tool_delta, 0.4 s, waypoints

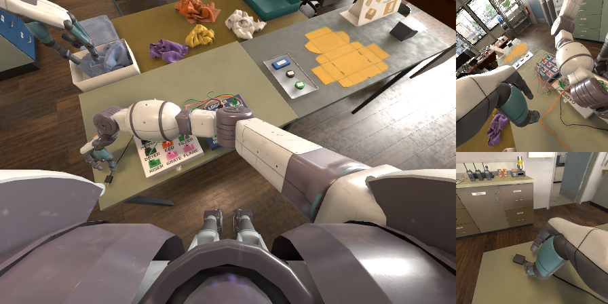R -539 649 180, -2 85 -52, -100 2 7, 19, tips 21 30 153, 23 86 155, 9 54 93. L -462 343 461, -1 100 0, -96 -1 -26, 19, tips 21 -31 153, 22 -86 155, 9 -55 93. Base. Head 0 69. Camera 696, 0 93 36, 100 0 0

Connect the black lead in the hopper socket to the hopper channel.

R509502540497516505499t500500500i500500500m500500500 L500500500500500500501t500501501i500500500m500500500 B500500500
